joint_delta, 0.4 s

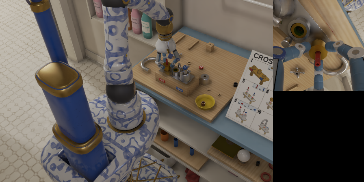R joints -37 9 -32 129 7 43 -109, 390 41 858, 1 0 -100, -33 94 0, 31, tips 0 -25 146, 20 11 146, -20 12 146. Torso joints 432. Base. Camera -485 -652 1799, 49 52 -70, 65 -76 -10

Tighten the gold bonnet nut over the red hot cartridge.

R456503450499515503975483t500518492i477488486m523486486 B500500500
